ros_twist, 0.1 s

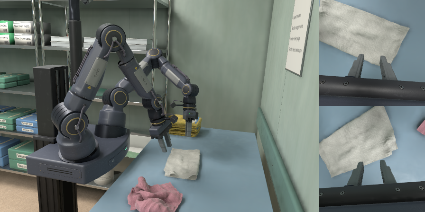R 378 49 951, 26 19 -95, -25 -93 -26, 35. L 444 235 955, 5 -23 -97, -30 92 -23, 35. Base. Camera 628 -1029 1409, -25 94 -24, 96 27 3

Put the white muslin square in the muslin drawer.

right_twist: {linear: {x: 0.003, y: 0.105, z: -0.003}, angular: {x: -0.39, y: 0.04, z: 0.46}}
right_gripper: {position: 0.035}
left_twist: {linear: {x: 0.084, y: -0.105, z: -0.002}, angular: {x: 0.25, y: 0.31, z: -0.24}}
left_gripper: {position: 0.035}
cmd_vel: {linear: {x: 0.000, y: 0.000}, angular: {z: 0.00}}
